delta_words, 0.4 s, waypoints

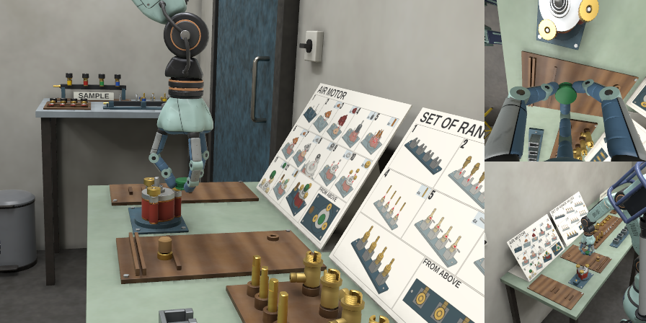R -91 256 975, 0 100 -1, 100 0 -5, 26, tips 0 -20 145, 19 10 145, -18 11 145. Base. Camera 364, 1 22 98, 100 -4 0

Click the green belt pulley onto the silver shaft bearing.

R left 48 up 2 away 80 ccw 7 close 15t500511495i484491492m516491491 B500500500
